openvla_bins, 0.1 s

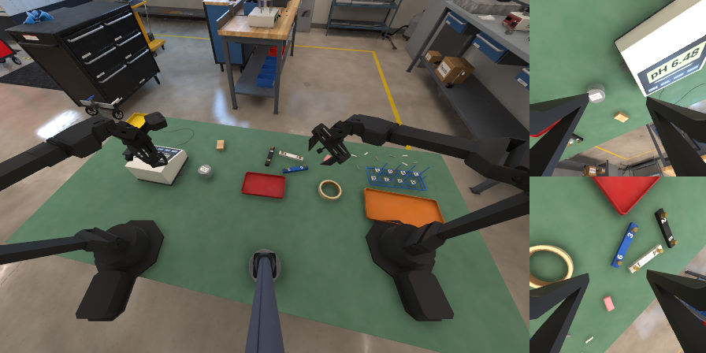R 202 -81 682, -22 33 92, -62 -78 13, 66. L -373 -72 632, 11 27 96, -70 -66 27, 66. Head 0 55. Camera 1508, 0 -57 -82

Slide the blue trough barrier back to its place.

128 128 128 128 128 128 255 127 129 128 128 128 128 255 128 128
